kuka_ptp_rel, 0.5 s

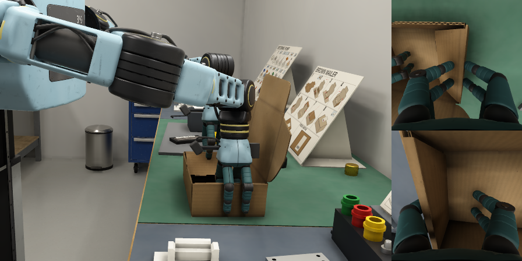R joints 79 14 -97 82 -104 85 148, 473 -33 22, 3 -13 -99, -21 97 -13, 58, tips 19 -37 131, 19 36 131, -19 36 131, -19 -38 131. L joints 52 50 -61 115 -108 88 160, 427 152 66, 4 -18 -98, -21 96 -19, 15, tips 18 19 127, 19 -12 126, -19 -13 126, -19 18 127. Torso joints 734. Base. Camera 457 -860 357, -8 97 -22, 99 9 4

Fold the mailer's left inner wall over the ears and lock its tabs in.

R: PTP_REL {A1 0.04, A2 -0.11, A3 -0.01, A4 0.07, A5 -0.01, A6 0.09, A7 0.17}
R: GRIP(62.0)
R: SET_ring({ring_x 0.0, ring_y 1.2, ring_z 0.1})
L: PTP_REL {A1 -0.88, A2 -0.63, A3 -1.14, A4 -3.51, A5 -1.67, A6 -1.48, A7 -2.77}
L: GRIP(23.9)
L: SET_thumb({thumb_x 0.0, thumb_y 11.2, thumb_z 5.9})
L: SET_index({index_x 0.0, index_y -20.2, index_z 10.8})
L: SET_middle({middle_x 0.0, middle_y -18.8, middle_z 10.4})
L: SET_ring({ring_x 0.0, ring_y 19.5, ring_z 11.4})
SET_base({forward -0.1, left -0.1, turn_left -0.05})
